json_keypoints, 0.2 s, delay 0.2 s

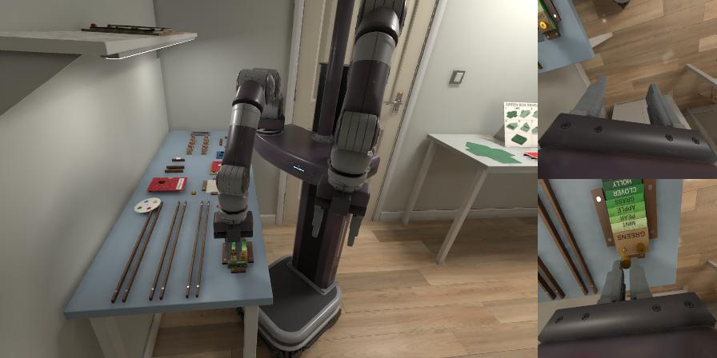R 454 133 64, 0 0 -100, -82 57 0, 13. L 349 349 220, 1 0 -100, -49 87 -1, 62. Base. Camera 765 575 586, -61 -64 -48, -74 67 6
{"right": {"points": [454.6, 133.8, 183.6, 467.9, 124.0, 63.5, 440.6, 142.9, 63.6]}, "left": {"points": [348.0, 348.8, 339.7, 329.1, 384.8, 219.5, 369.4, 312.8, 219.9]}, "base": [0.0, 0.0, 0.000]}

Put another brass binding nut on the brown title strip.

{"right": {"points": [452.8, 128.4, 178.6, 464.1, 120.0, 58.6, 440.8, 136.2, 58.6]}, "left": {"points": [348.2, 348.6, 339.7, 329.3, 384.7, 219.5, 369.6, 312.8, 219.8]}, "base": [-0.1, -0.2, 0.000]}
